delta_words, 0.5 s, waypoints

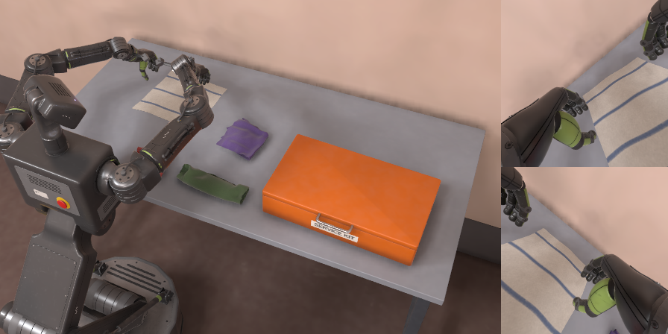R -251 1446 1745, -2 100 6, 34 -5 94, 42, tips 15 18 124, 21 76 125, 4 76 125, -13 76 121, -28 78 110. L -433 1448 1834, 7 100 3, -50 6 -86, 43, tips 15 -18 125, 21 -76 126, 4 -76 125, -12 -76 122, -28 -78 109. Base. Camera 1562, -2 74 67, 100 2 0

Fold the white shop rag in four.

R right 17 down 67 away 9 tipnear 2 cw 4 tipleft 1 open 1t500500500i500500500m500500500r500500500l500500500 L right 24 down 67 away 22 tipnear 2 cw 3 tipleft 1t500500500i500500500m500500500r500500500l500500500 B500500500
